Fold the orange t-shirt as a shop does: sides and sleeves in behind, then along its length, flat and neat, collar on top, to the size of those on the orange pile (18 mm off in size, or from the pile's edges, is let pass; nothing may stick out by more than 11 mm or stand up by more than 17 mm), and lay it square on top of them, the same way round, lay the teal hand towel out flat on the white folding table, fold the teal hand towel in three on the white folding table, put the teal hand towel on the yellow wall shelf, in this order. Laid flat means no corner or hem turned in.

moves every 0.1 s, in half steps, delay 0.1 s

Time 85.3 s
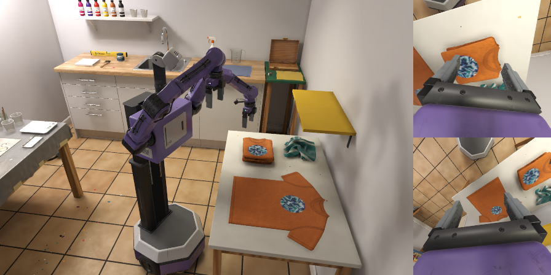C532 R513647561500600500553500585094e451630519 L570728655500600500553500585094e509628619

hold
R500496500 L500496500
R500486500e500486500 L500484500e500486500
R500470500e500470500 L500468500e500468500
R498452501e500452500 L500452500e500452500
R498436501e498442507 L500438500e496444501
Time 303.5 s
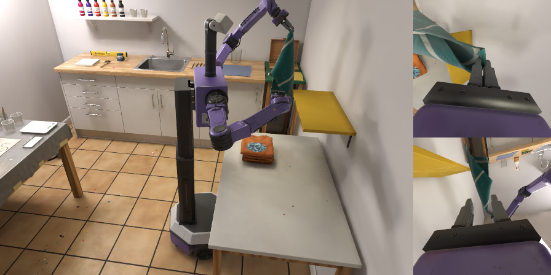C532 R601654599524521595403499524041e519659503 L636593712573564475561423479008e544619749

hold
hold
hold
hold
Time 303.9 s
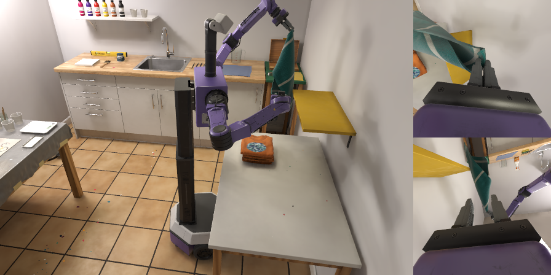C532 R601654599524521595403499524041e519659503 L636593712573564475561423479008e544619749

hold
hold
hold
hold
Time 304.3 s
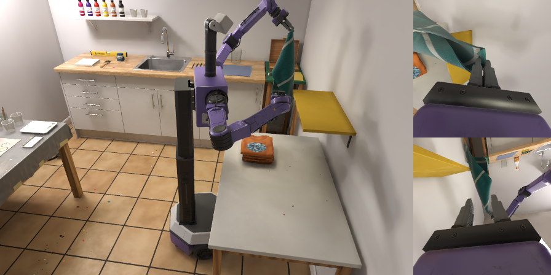C532 R601654599524521595403499524041e519659503 L636593712573564475561423479008e544619749

hold
hold
hold
hold
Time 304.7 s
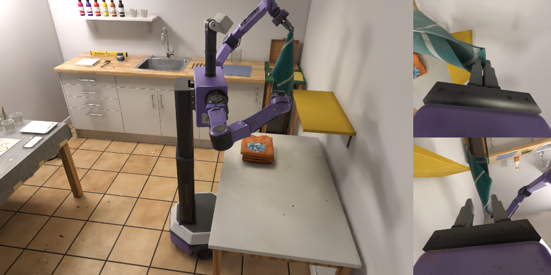C532 R601654599524521595403499524041e519659503 L636593712573564475561423479008e544619749

hold
hold
hold
hold
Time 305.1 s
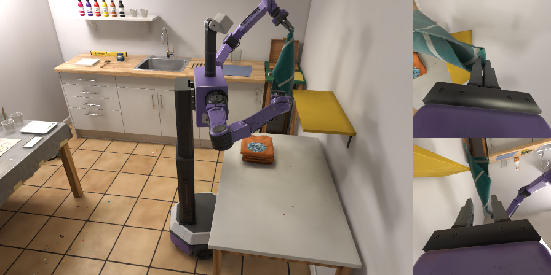C532 R601654599524521595403499524041e519659503 L636593712573564475561423479008e544619749

hold
hold
hold
hold
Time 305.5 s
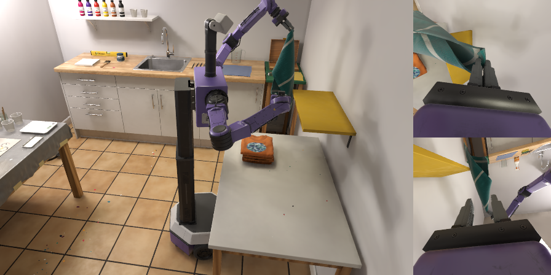C532 R601654599524521595403499524041e519659503 L636593712573564475561423479008e544619749

hold
hold
hold
hold
